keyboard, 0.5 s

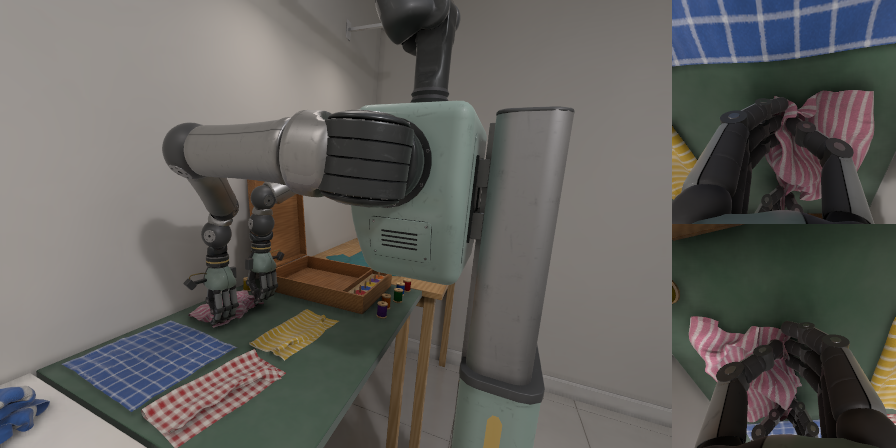R -217 404 977, 0 100 0, 85 0 -52, 0, tips 0 -10 144, 23 6 146, 0 8 145, -23 7 146. L -301 418 854, 4 100 -2, -78 4 62, 0, tips 0 11 144, 23 -5 146, 0 -7 147, -23 -5 146. Base. Camera 437, 1 16 99, 100 -5 0

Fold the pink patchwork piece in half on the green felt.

R> d6 r44 w5 q1 L> d5 r36 s4 q3 j1 x1
